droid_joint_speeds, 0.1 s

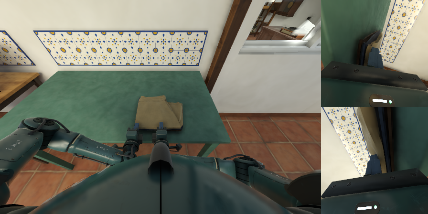R joints 27 16 -86 96 -48 -79 5, 446 -4 856, 97 1 -25, -25 1 -97, 0. L joints 57 32 -123 109 -32 -91 32, 442 133 855, 97 0 -25, 25 -1 97, 0. Torso joints 456. Base. Head 0 48. Camera 107 0 1382, 67 0 -74, 0 -100 0

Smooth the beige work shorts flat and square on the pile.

[-0.01, 0.00, 0.01, 0.00, 0.04, 0.01, -0.01, 1.00, 0.02, 0.04, 0.00, 0.04, 0.02, 0.03, 0.00, 1.00, 0.000, 0.000, 0.000, 0.00, 0.00, 0.00]
